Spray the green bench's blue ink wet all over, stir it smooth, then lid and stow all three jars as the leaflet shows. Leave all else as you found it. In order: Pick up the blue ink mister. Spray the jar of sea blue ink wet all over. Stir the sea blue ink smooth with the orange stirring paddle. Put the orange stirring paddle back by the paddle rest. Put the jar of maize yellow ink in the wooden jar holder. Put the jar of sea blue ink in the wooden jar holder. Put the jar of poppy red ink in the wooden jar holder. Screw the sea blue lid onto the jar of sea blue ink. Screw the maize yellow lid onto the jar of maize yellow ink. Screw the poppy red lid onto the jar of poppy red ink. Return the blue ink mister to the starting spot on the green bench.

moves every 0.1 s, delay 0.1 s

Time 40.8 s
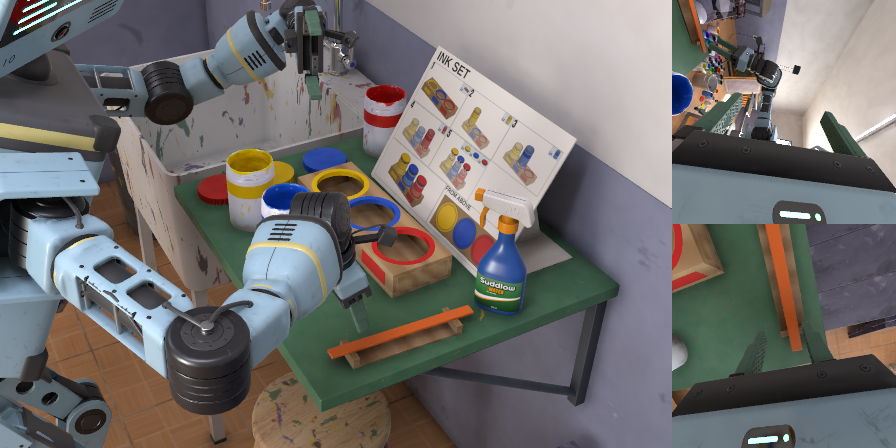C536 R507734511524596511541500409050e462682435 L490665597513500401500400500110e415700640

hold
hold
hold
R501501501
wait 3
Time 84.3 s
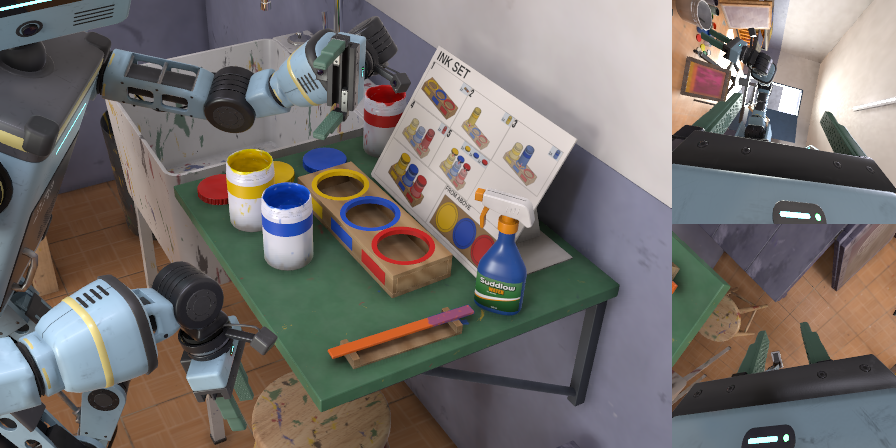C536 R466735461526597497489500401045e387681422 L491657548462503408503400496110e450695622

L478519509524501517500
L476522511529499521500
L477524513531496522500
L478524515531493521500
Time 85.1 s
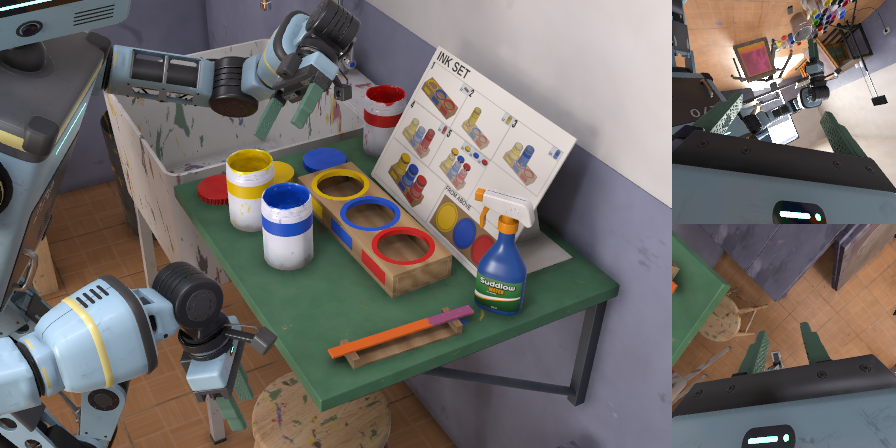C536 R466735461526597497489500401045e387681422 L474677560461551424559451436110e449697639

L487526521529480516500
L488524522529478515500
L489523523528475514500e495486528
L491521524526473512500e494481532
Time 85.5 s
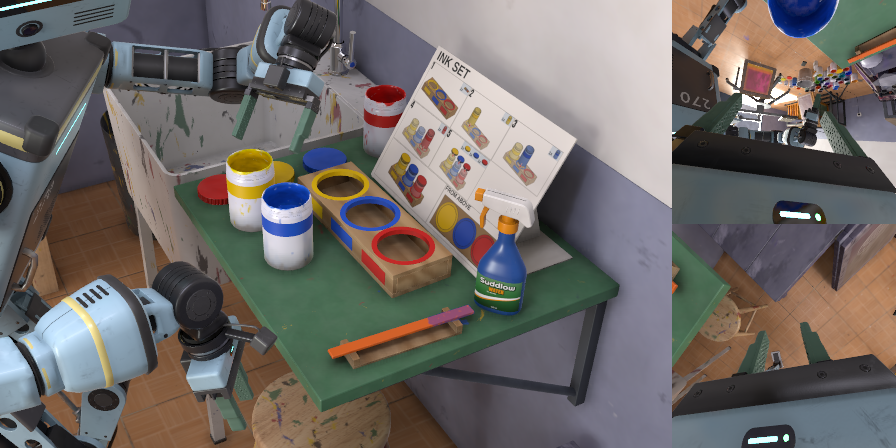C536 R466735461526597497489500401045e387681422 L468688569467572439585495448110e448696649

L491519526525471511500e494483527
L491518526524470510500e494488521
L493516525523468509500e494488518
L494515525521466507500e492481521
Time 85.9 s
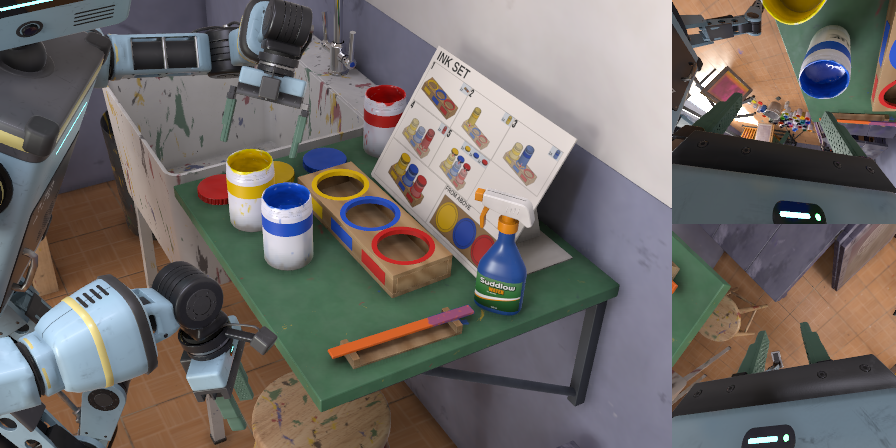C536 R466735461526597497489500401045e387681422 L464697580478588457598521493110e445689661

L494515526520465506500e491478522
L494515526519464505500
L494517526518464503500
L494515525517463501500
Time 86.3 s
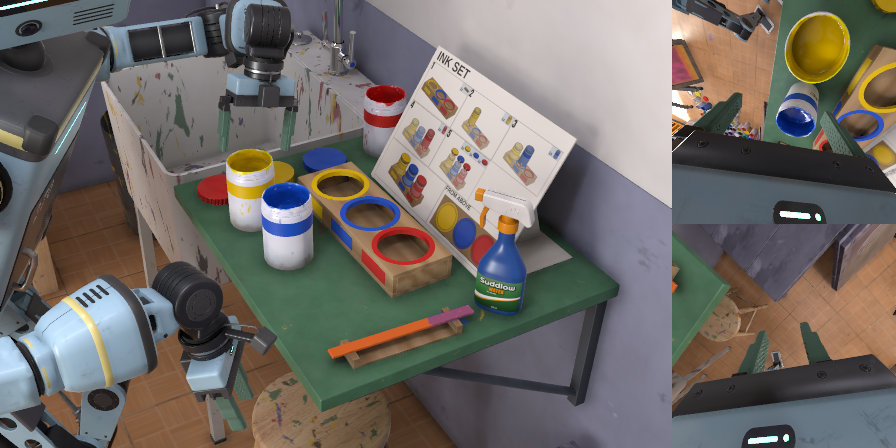C536 R466735461526597497489500401045e387681422 L462704591489596475584523550110e441682669

L494515525515462500500e491483515
L494514524514462499500e491482515
L493511522512465499500e493489510
L494508516509474499500
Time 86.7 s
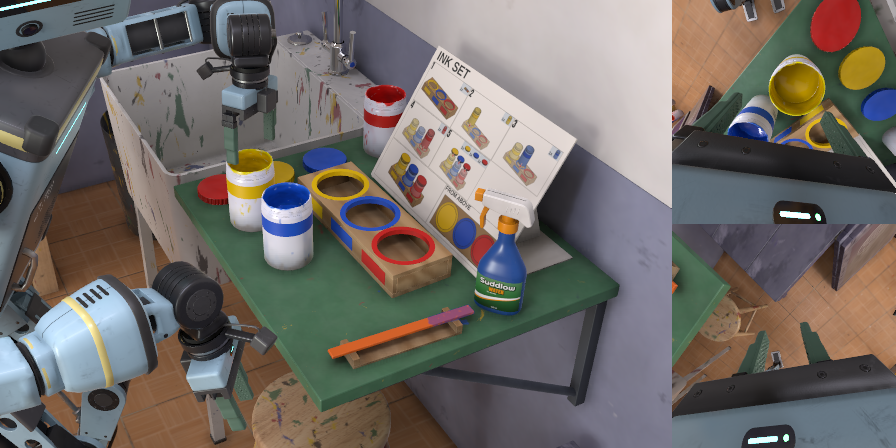C536 R466735461526597497489500401045e387681422 L459710602498600493543507590110e438676676

L497505510505483499500
L499502504502492500500
L500500501501498500500
hold
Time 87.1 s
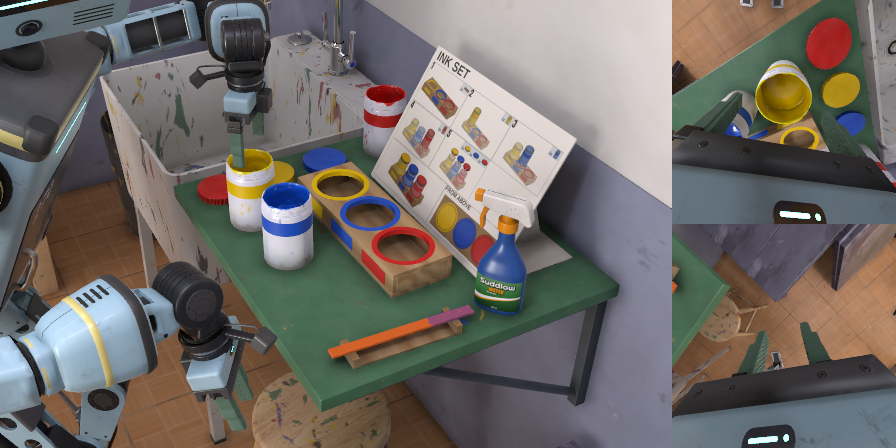C536 R466735461526597497489500401045e387681422 L458712605500600500522500597110e436675677

hold
hold
L500505500
L500511500
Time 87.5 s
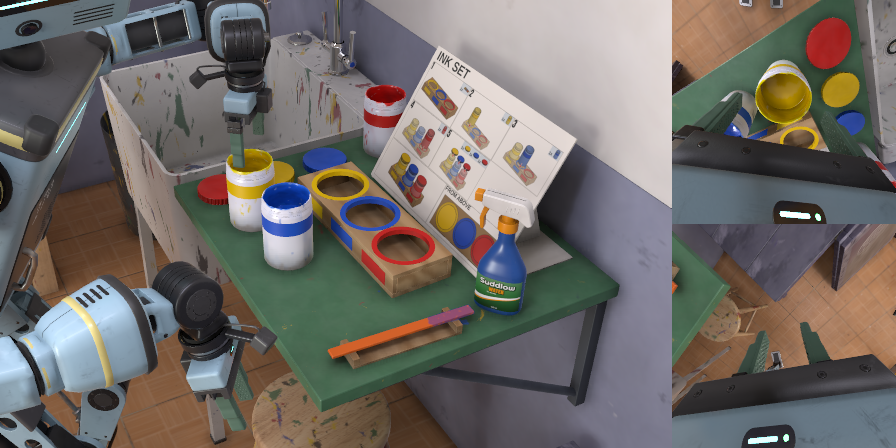C536 R466735461526597497489500401045e387681422 L458712605500600500523500597110e436675677

L500521500
L501528500
L501531501
L500527501
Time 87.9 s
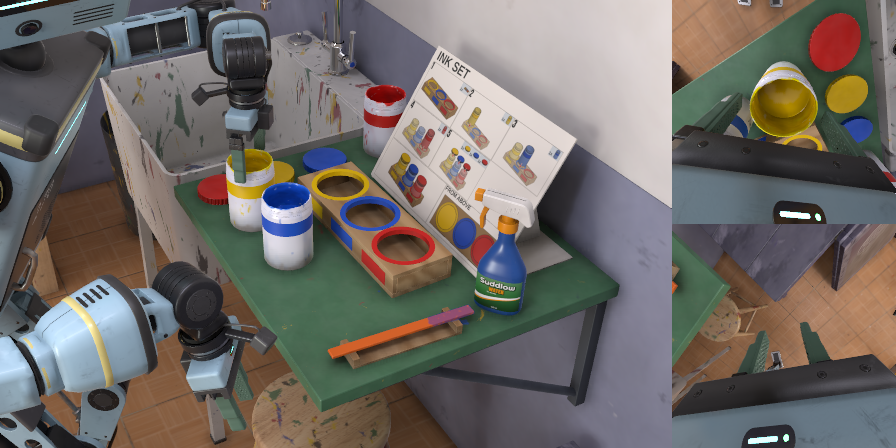C536 R466735461526597497489500401045e387681422 L458722605500600500523500597110e436679678

L500519500
L500510500
L500504500
hold
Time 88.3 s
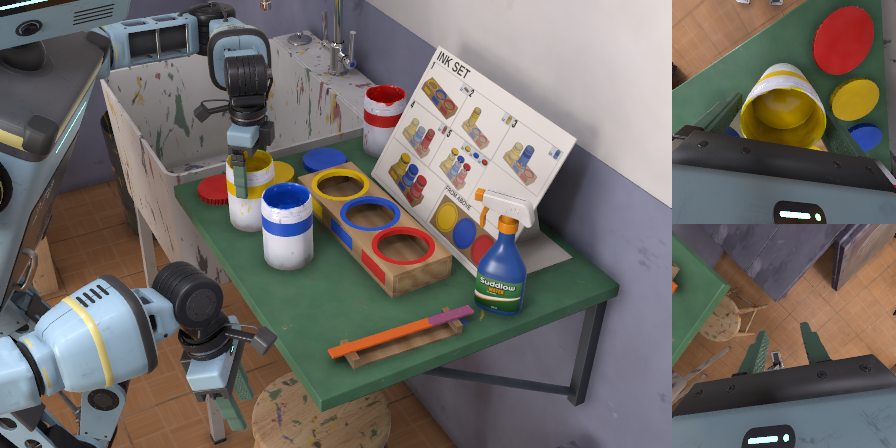C536 R466735461526597497489500401045e387681422 L458729605500600500523500597110e435684678

hold
L500500500500500500460
L500500500500500500460
L500500500500500500460
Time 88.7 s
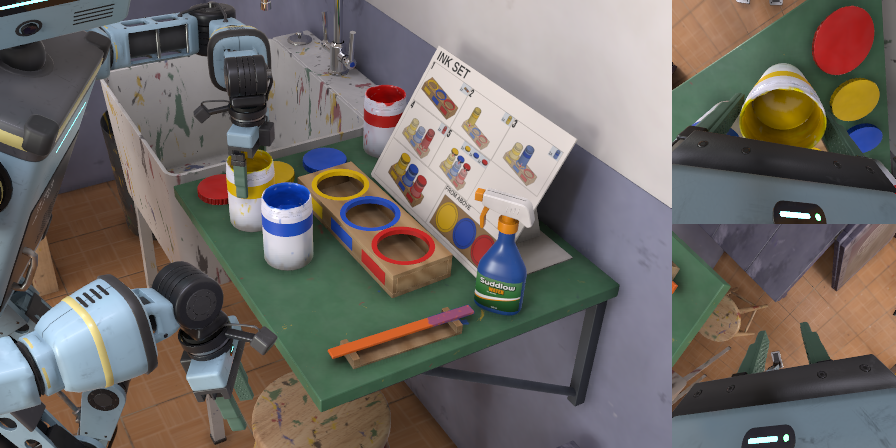C536 R466735461526597497489500401045e387681422 L458729605500600500523500597097e435684678

L500500500500500500460
L500500500500500500490
L500500500500500500490
L500500500500500500490
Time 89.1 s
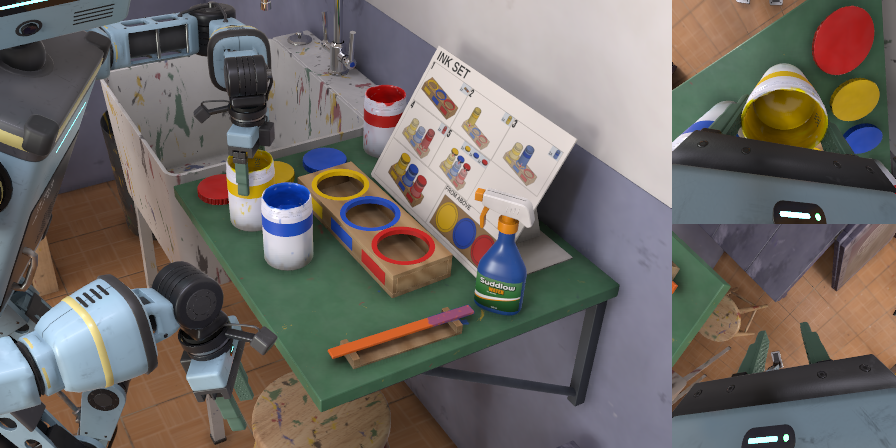C536 R466735461526597497489500401045e387681422 L458729605500600500523500597087e435684678

hold
hold
hold
hold
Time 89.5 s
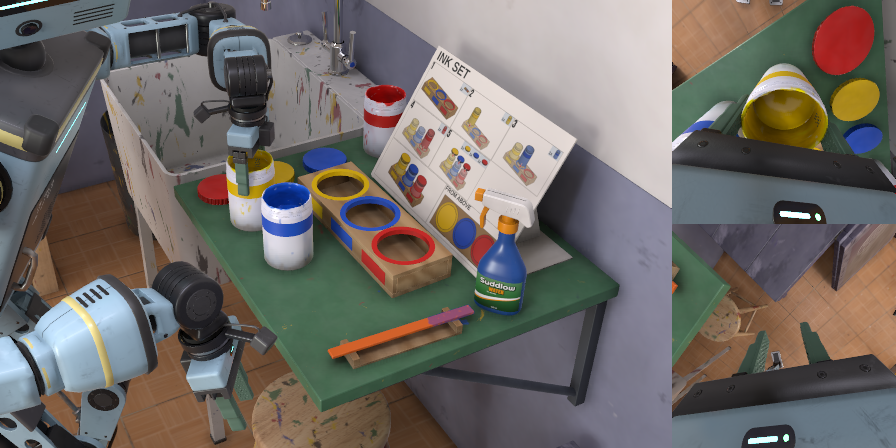C536 R466735461526597497489500401045e387681422 L458729605500600500523500597087e435684678

L500496500
L500490500
L500477499
L501467499e503481499
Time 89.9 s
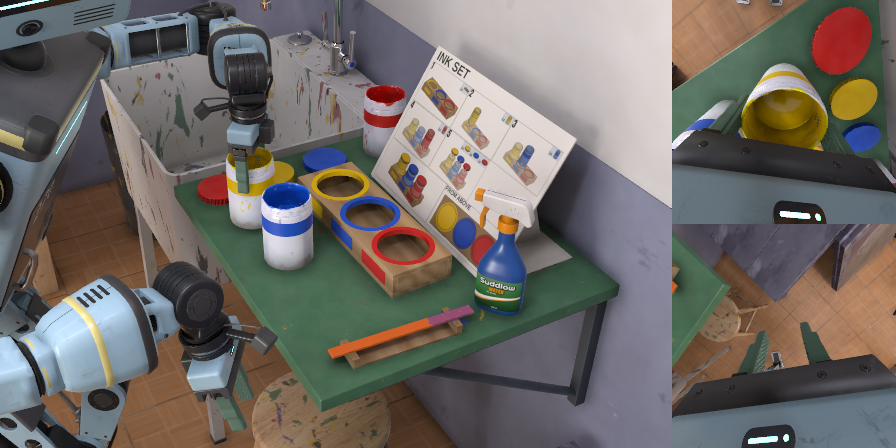C536 R466735461526597497489500401045e387681422 L458727606500600500523500597087e435684678

L506461501500497499500
L513462504500493500500
L526471507499487500500e501480498
L538482510500482499500e502480496
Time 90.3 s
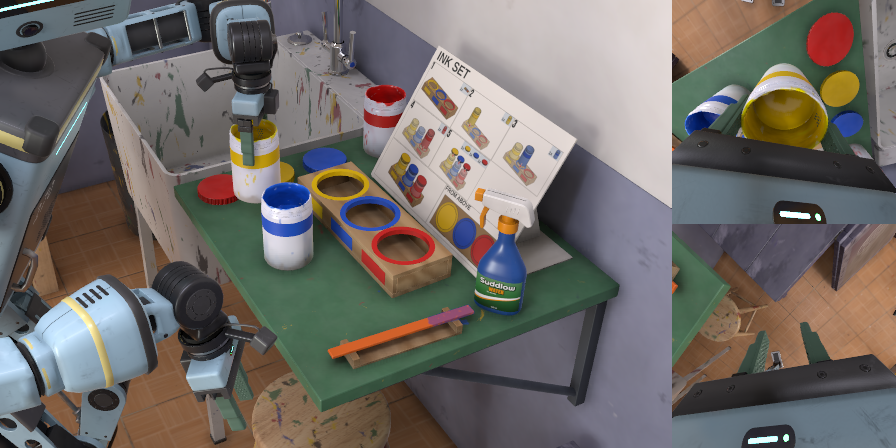C536 R466735461526597497489500401045e387681422 L462712606499600500516500599087e436676677

L548489514500477499500e504487493
L553494515500474500500e507494489
L554498516500473500500e509497486
L551501514501475499500e511498482
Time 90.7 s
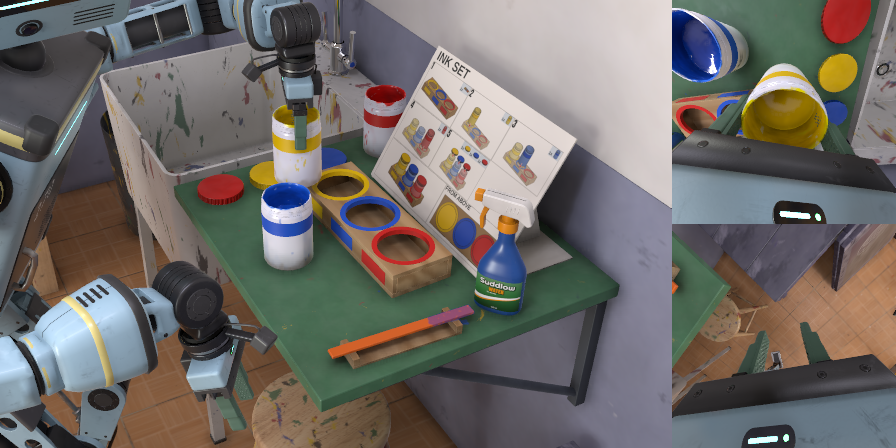C536 R466735461526597497489500401045e387681422 L483708612499600499480500598087e438670674

L541504511501480499500e509500484
L528507508500486499500e507502489
L515509505500492500500e504504494
L506506502500497500500e502503497
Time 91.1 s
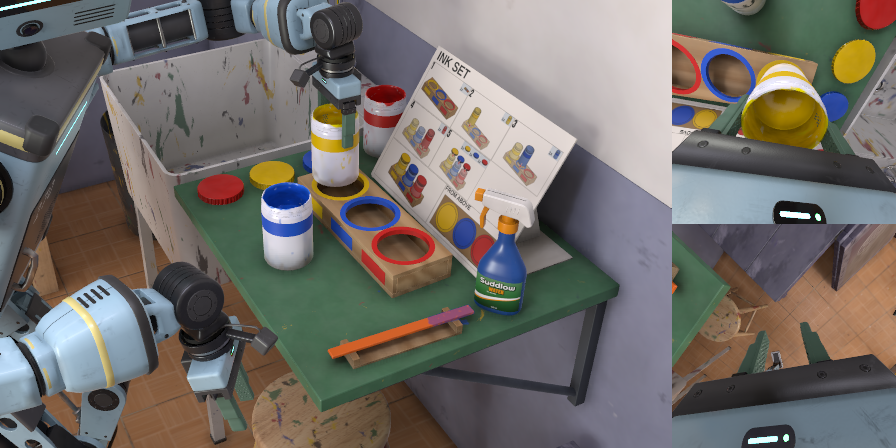C536 R466735461525597497489500401045e387681422 L499711617500600500455500589087e442670668

L502501499e500500499
hold
hold
hold
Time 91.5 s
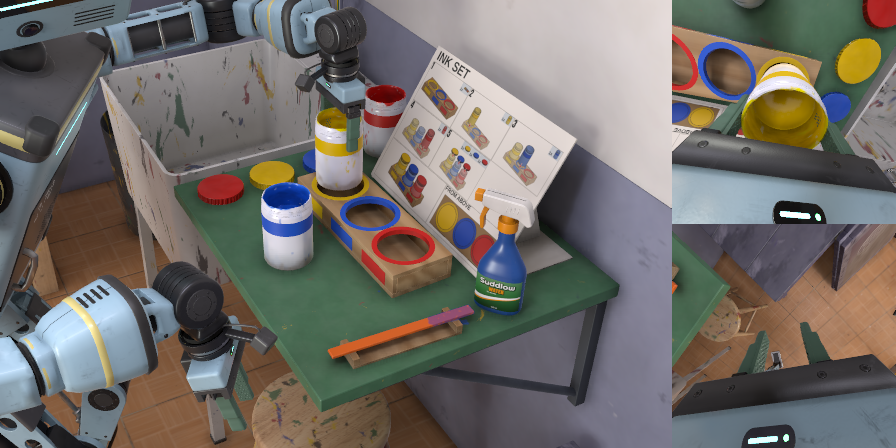C536 R466735461525597497489500401045e387681422 L500713617500600500454500589087e443671667

hold
hold
hold
L499497499
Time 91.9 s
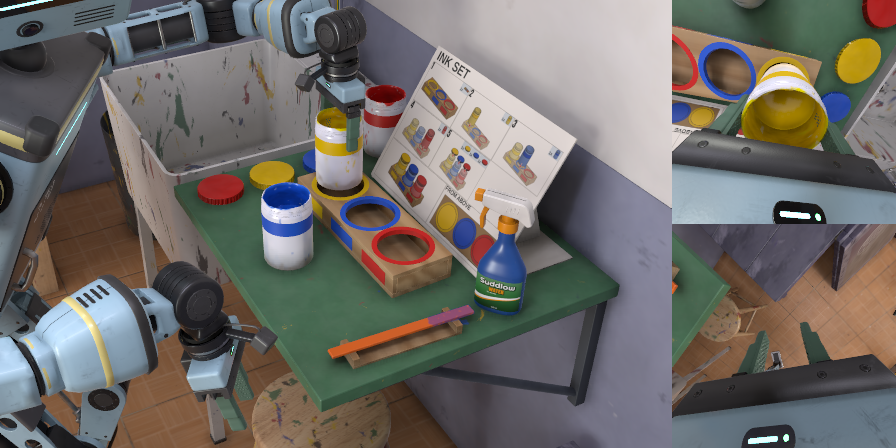C536 R466735461526597497489500401045e387681422 L500713617500600500454500589087e443671667

hold
hold
hold
L500499500
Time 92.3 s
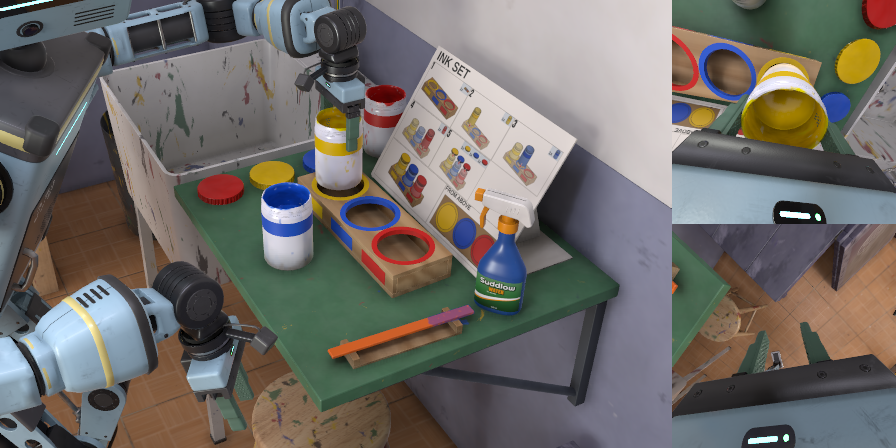C536 R466735461526597497489500401045e387681422 L500713617500600500454500589087e443671667

hold
L501502500
L501505500
L501509500
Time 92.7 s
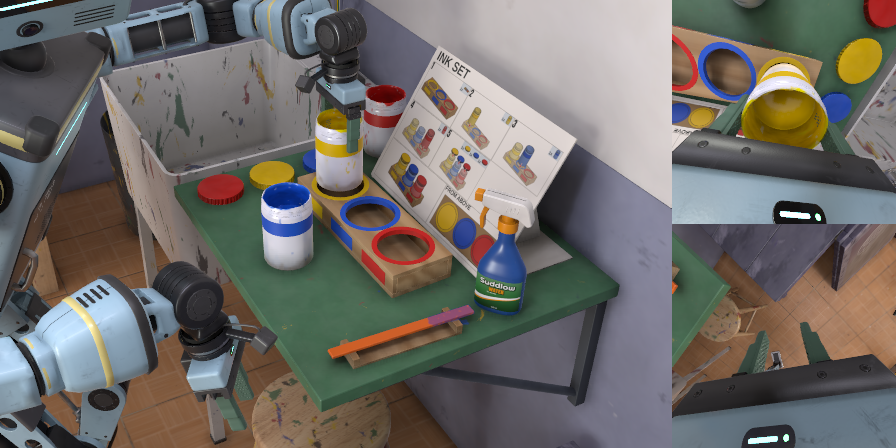C536 R466735461526597497489500401045e387681422 L500714617500600500454500589087e443672667

L500512500
L499517500
L499519500
L500517500
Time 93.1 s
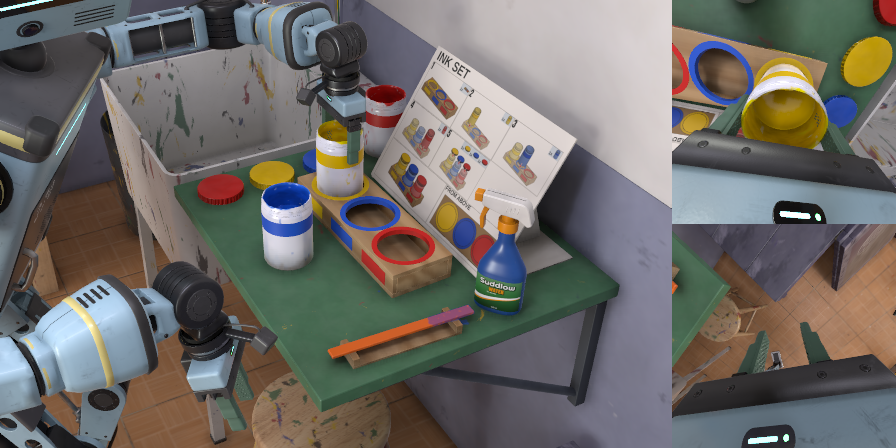C536 R466735461526597497489500401045e387681422 L500721617500600500454500589087e443675667

L500513500
L499507500
L499503500
hold
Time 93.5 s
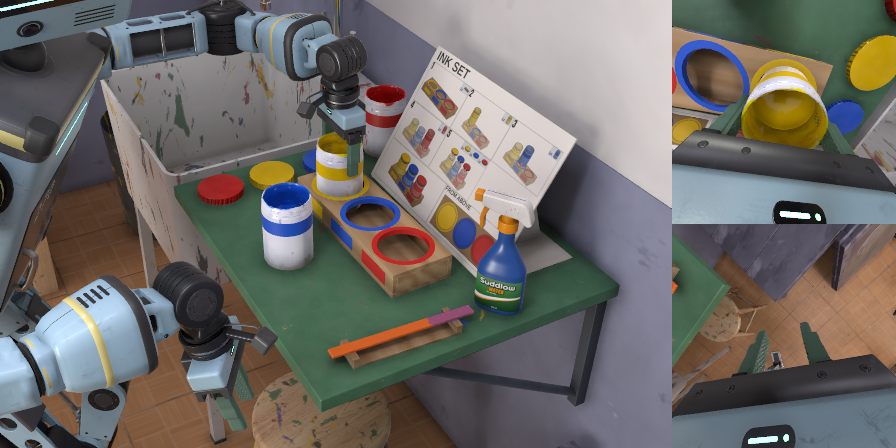C536 R466735461526597497489500401045e387681422 L500726617500600500454500589087e442678668

hold
L500501499500499500519
hold
hold
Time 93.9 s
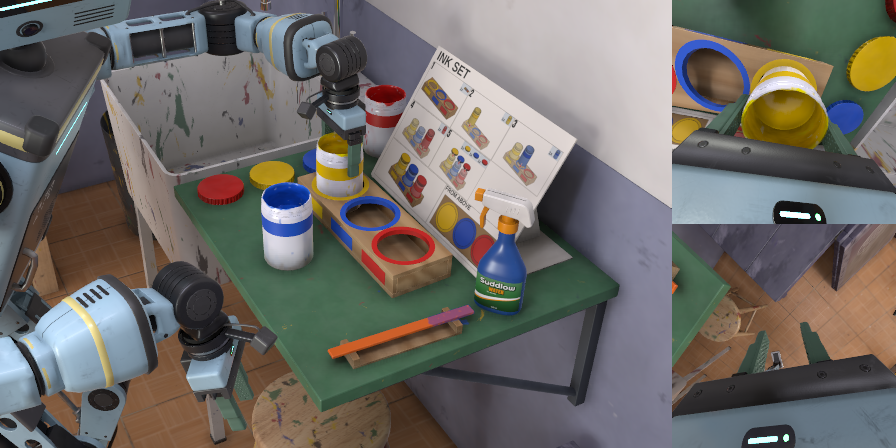C536 R466735461526597497489500401045e387681422 L500727617500600499453500588098e442678668

L500501501
hold
hold
L500498500
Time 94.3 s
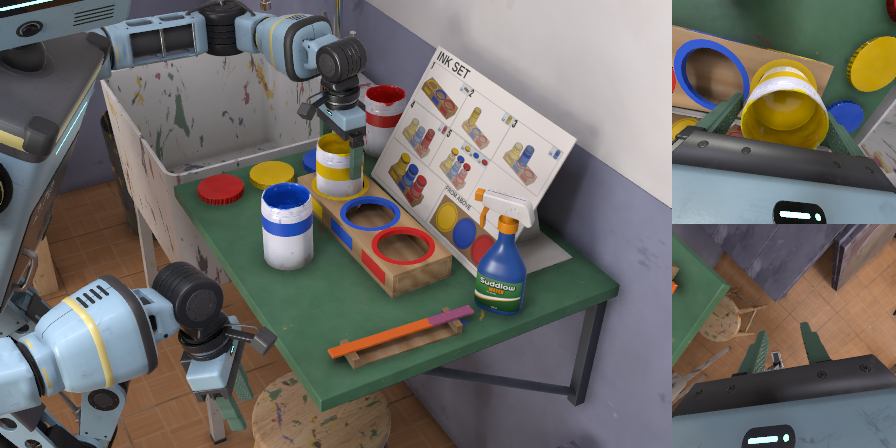C536 R466735461526597497489500401045e387681422 L500727617500600499453500588106e442679668

L500491500
L500481499e500488499
L498470496e501483498
L495465491500500500504e502482496
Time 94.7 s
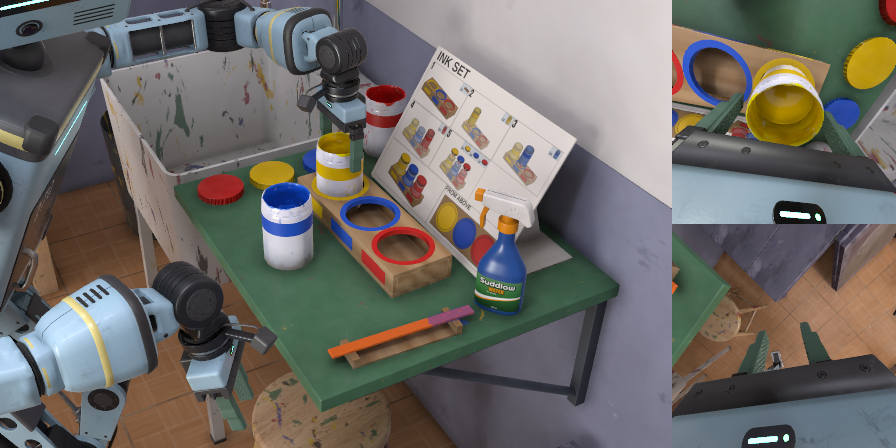C536 R466735461526597497489500401045e387681422 L500721617500600499453501588106e443676667

L489471482
L484479473500501500500
L479492463
L475500456
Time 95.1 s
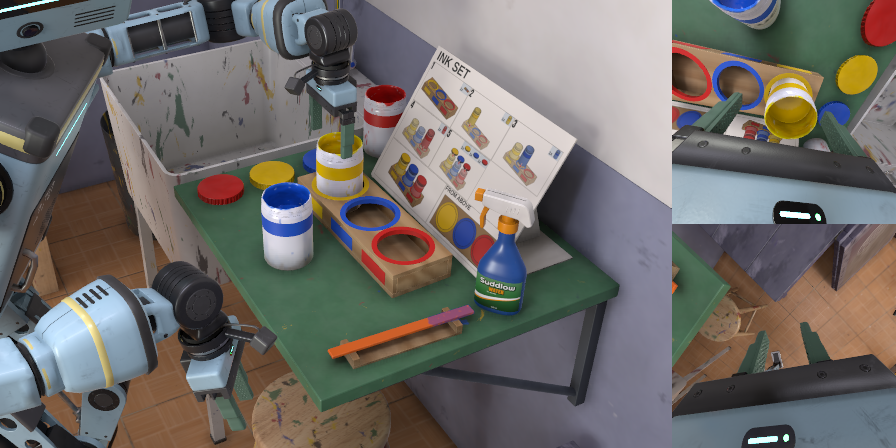C536 R466735461526597497489500401045e387682422 L495710607500600500454500589110e444670665

L473503453
L473503452500500500500e509498476
L474503454
L476503458
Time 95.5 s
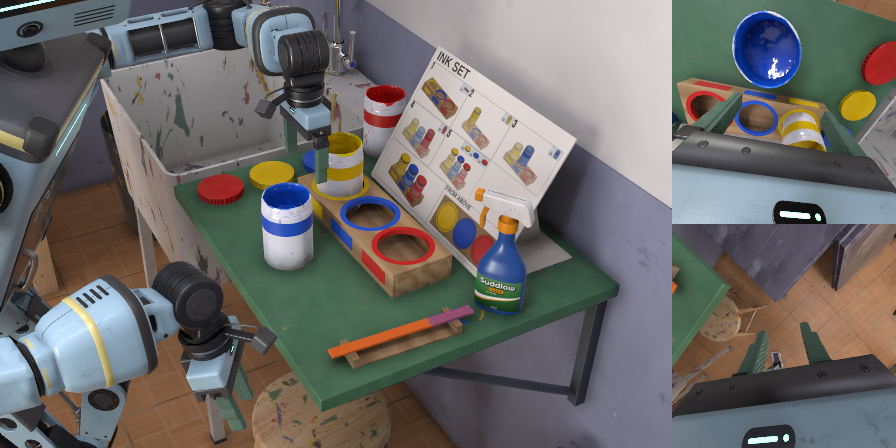C536 R466735461526597497489500401045e387682422 L483711587500600500454500589110e448670656

L482503469
L489501480500501500500
L495500491
L498500497
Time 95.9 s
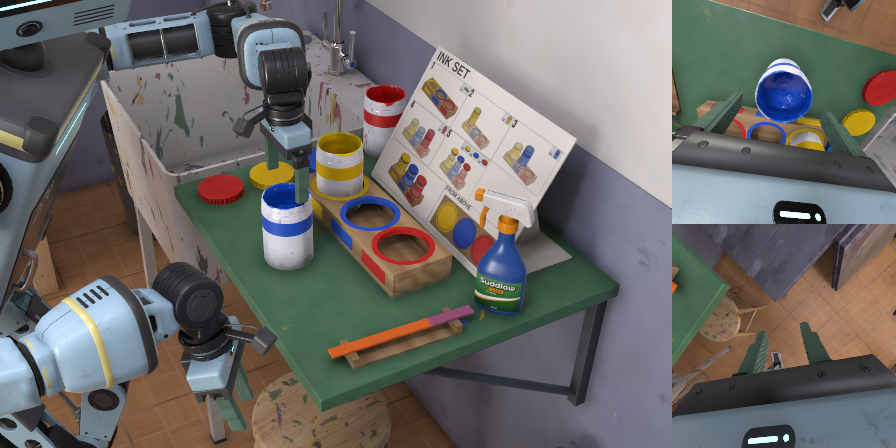C536 R466735461526597497489500401045e387681422 L476712575500600500455500589110e450670647

hold
hold
hold
hold
